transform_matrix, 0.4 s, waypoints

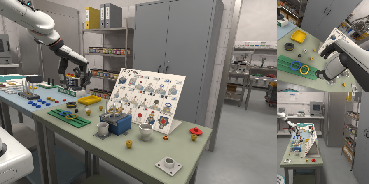R 463 66 197, 1 -1 -100, 99 -14 1, 67, tips 21 22 177, 34 111 178, 9 111 178, -14 57 93, -30 56 85. Base. Camera 3 -631 371, 80 55 -25, 57 -82 5
matrix: 0.137 0.990 0.011 0.463 0.991 -0.137 -0.005 0.066 -0.004 0.012 -1.000 0.197; gripper: 0.067; thumb: 0.021 0.022 0.177; index: 0.034 0.111 0.178; middle: 0.009 0.111 0.178; ring: -0.014 0.057 0.093; little: -0.030 0.056 0.085
base: 0.000 0.000 0.000

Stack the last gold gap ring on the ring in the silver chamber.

matrix: 0.581 0.814 0.009 0.454 0.814 -0.581 -0.007 0.099 0.000 0.011 -1.000 0.061; gripper: 0.068
